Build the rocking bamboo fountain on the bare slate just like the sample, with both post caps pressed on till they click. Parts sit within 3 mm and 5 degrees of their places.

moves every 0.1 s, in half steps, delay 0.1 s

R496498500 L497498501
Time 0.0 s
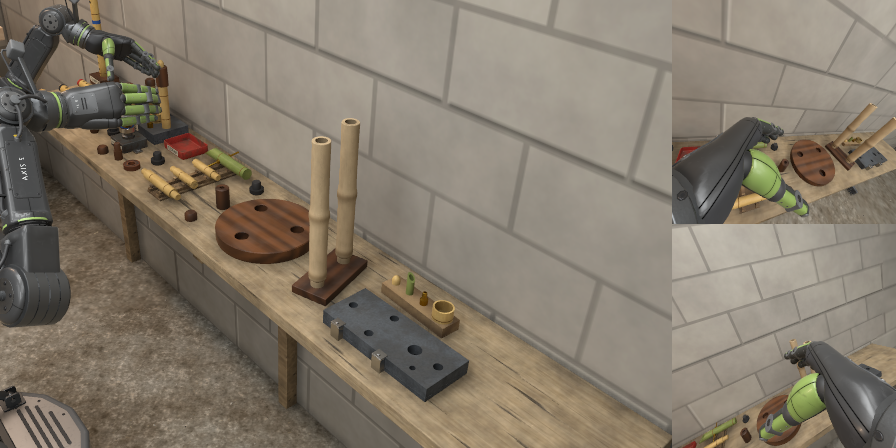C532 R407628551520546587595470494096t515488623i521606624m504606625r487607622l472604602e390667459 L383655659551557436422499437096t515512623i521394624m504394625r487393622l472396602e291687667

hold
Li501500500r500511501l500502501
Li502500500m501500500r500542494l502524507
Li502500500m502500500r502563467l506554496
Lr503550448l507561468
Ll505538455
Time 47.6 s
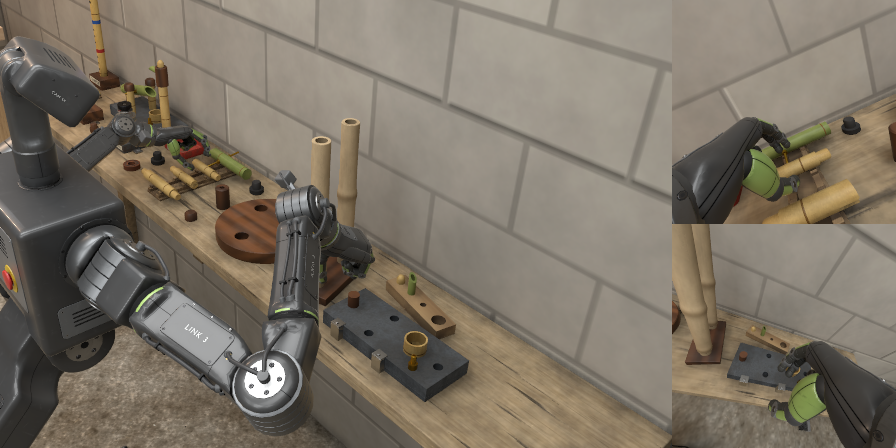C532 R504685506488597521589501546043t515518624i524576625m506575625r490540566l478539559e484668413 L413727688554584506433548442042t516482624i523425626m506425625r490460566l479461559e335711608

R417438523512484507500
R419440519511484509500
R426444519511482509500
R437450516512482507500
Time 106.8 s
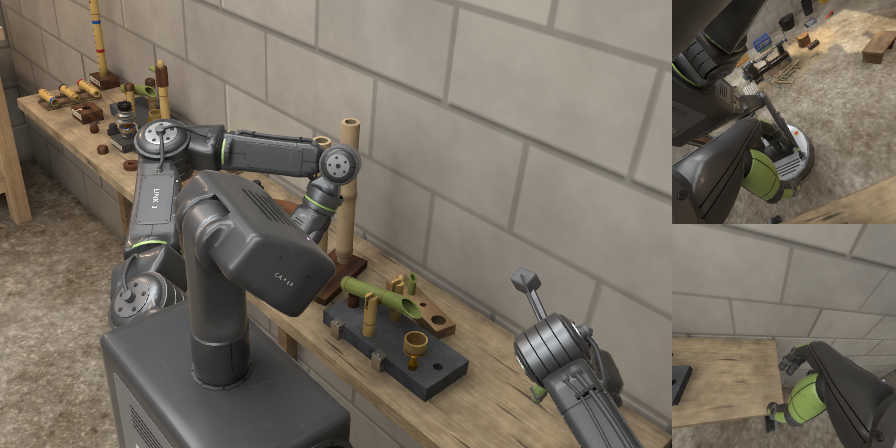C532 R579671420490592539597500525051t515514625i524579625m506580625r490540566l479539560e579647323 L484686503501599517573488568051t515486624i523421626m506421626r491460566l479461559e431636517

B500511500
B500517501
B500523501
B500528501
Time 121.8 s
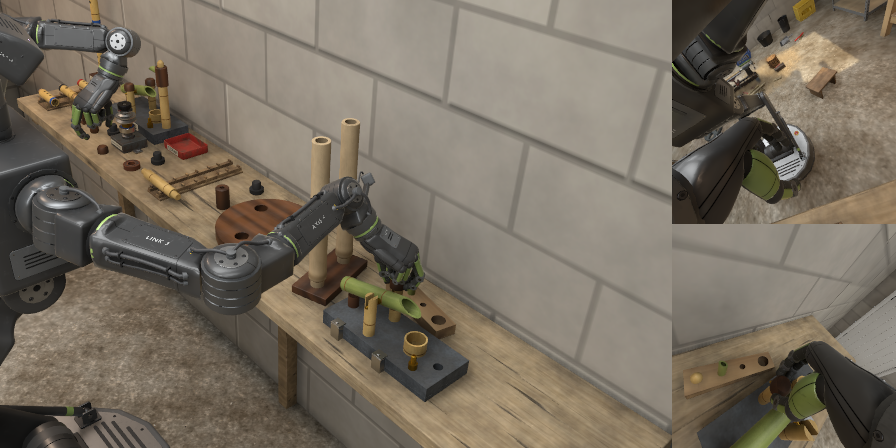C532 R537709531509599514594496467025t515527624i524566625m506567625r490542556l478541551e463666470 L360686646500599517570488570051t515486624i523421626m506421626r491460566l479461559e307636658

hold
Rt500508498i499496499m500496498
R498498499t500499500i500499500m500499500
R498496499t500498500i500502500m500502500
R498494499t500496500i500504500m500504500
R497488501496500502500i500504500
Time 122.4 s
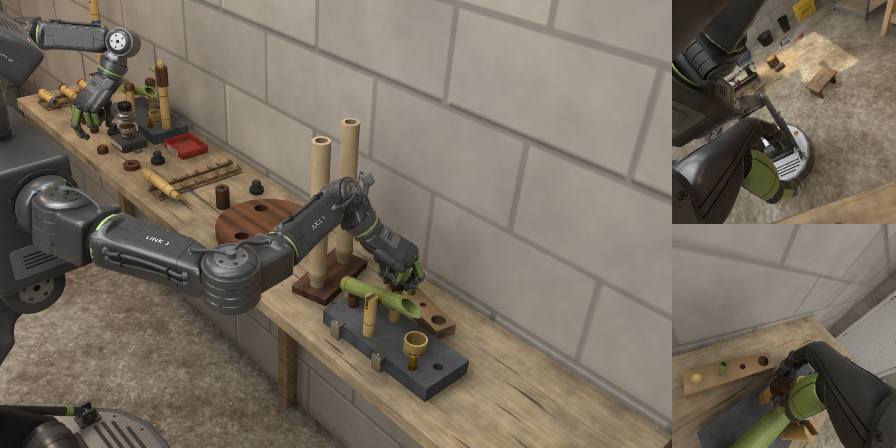C532 R537709531509599514594496467028t515525624i524567625m506568625r490542556l478541551e463666470 L360686646500599517570488570051t515486624i523421626m506421626r491460566l479461559e307636658

R497480501490500506500
R498474503486500508500i500502500r500498503l501498502
R498472503485500510500r500498506l500498505e512480530
R496476502488500509500m500501500r500499505l500499504
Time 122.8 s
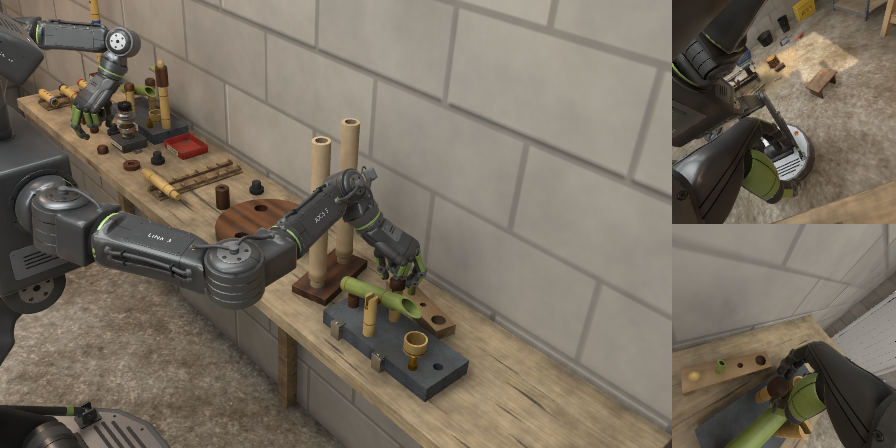C532 R537706531505600507594498467034t515522624i524571625m506571625r490542557l478541551e464665474 L360686646500599517570488570051t515486624i523421626m506421626r491460566l479461559e307636658

R497480501490500506500l500500503
R497488501r500500502l500501503
Rr500500502
Rr500500502l501500502
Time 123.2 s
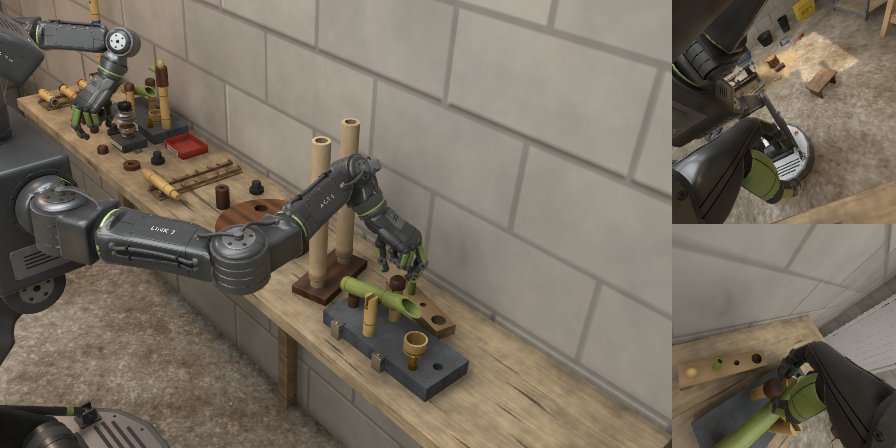C532 R536702531500600500595500467035t515522624i524571625m506572625r490541562l478540556e466662478 L360686646500599517570488570051t515486624i523421626m506421626r491460566l479461559e307636658

Rr500500502
Rt500505500i500496500m500496500r500500503l501499502
hold
Ri500496500m500496500
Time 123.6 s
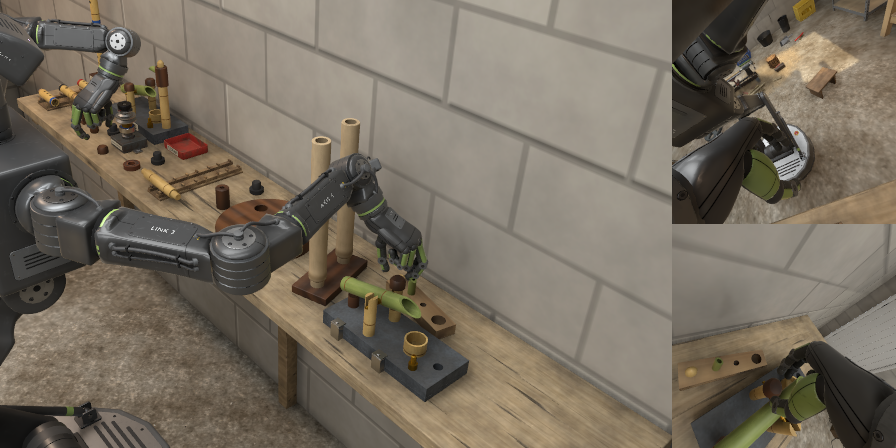C532 R536702531500600500595500467031t515524624i524569625m506570625r490540566l479539559e466662478 L360686646500599517570488570051t515486624i523421626m506421626r491460566l479461559e307636658

Rt500504500i500496500m500496500
Ri500496500m500496500
Rt500504500i500496500m500496500
Rt500504500i500496500m500496500
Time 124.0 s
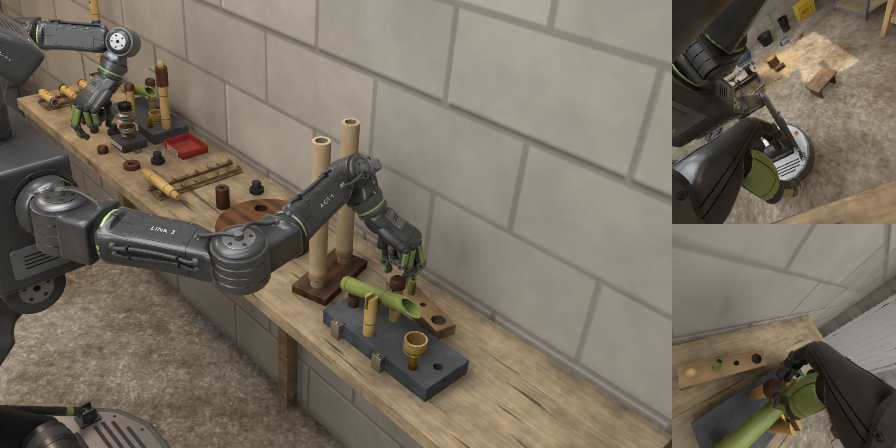C532 R536702531500600500595500467021t515529624i524564625m506565625r490540566l479539560e466662478 L360686646500599517570488570051t515486624i523421626m506421626r491460566l479461559e307636658

Ri500496500m500496500
Rt500504500i500495500m500496500
Rt500504500i500495500m500496500
Rt500504500i500495500m500496500
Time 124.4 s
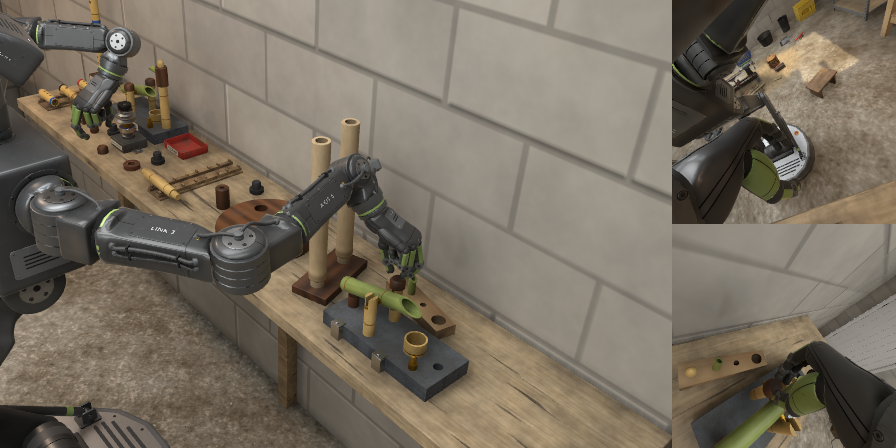C532 R536702531500600500595500467012t515533624i524559625m506560625r490540566l479539560e466662478 L360686646500599517570488570051t515486624i523421626m506421626r491460566l479461559e307636658

Rt500504500i500495500m500496500
Rt500504500i500495500m500496500
Rt499504500i500495500m500496500
Rt499504500m500495500
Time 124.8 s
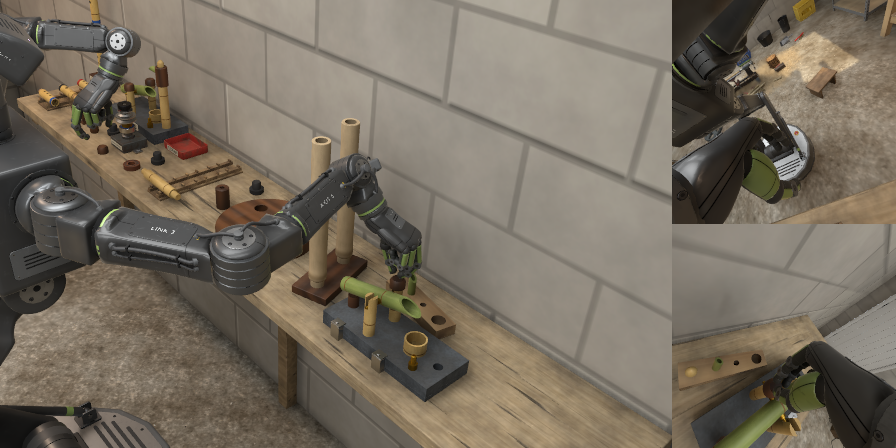C532 R536702531500600500595500467001t516538624i524553626m506555625r490540566l479539560e466662478 L360686646500599517570488570051t515486624i523421626m506421626r491460566l479461559e307636658

Rt500504500
R497498501t500503499i499497499m500499499r500500499
R497502501t501509497i499495498m499497498r500500498l500500498
R498508499t502514495i498493497m499494497r500500497l500500497
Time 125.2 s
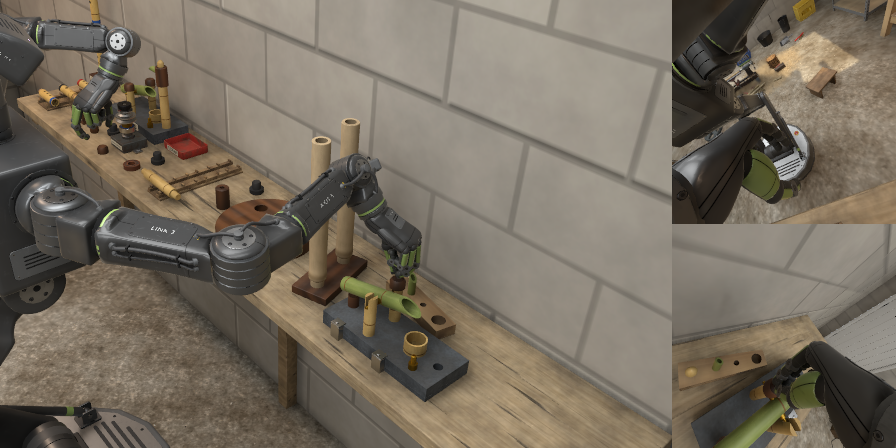C532 R536702531500600500595500467000t515541624i524550625m506552625r490540566l479539560e466662478 L360686646500599517570488570051t515486624i523421626m506421626r491460566l479461559e307636658

R498510499t501506498i499497499m500497499r500500497l501500497
R498508499t501502499i499499499m500499500r500500497l501501497
R498508499r500500497
R497512498t501505498i499497499m500498499r500501498l500501498
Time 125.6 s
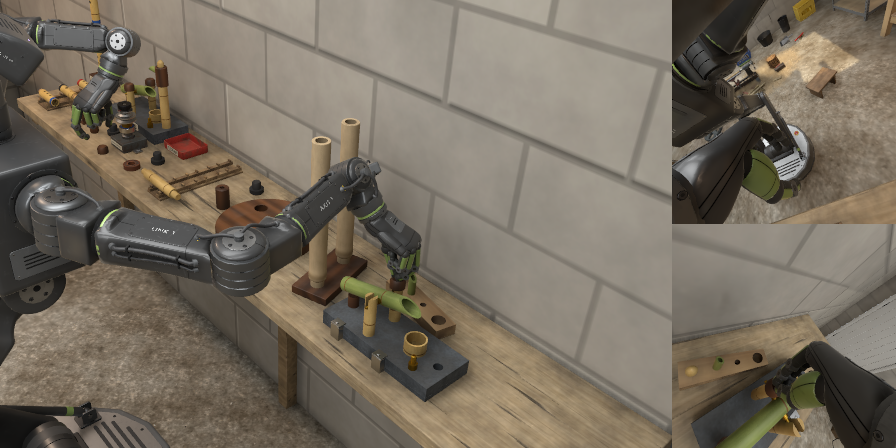C532 R536704531501600501595500467000t515542624i523550625m506551625r490540562l479540556e466663478 L360686646500599517570488570051t515486624i523421626m506421626r491460566l479461559e307636658

R497516498t502511496i499494498m500495498r500501498
R498520499t502515495i498493498m500494497r500501498l500500498
R498526499i498493497r500501497l500500498
R497530498l500501498
